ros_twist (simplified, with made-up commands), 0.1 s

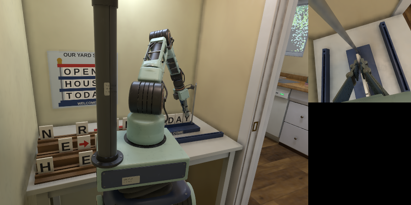R 560 -408 119, 5 -36 -93, -99 -13 0, 7. Base. Camera -584 154 572, 92 -27 -30, -26 -96 6

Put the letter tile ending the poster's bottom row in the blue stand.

twist: {linear: {x: 0.000, y: 0.000, z: 0.000}, angular: {x: -0.04, y: -0.01, z: 0.00}}
gripper: {position: 0.024}
cmd_vel: {linear: {x: 0.000, y: 0.000}, angular: {z: 0.00}}
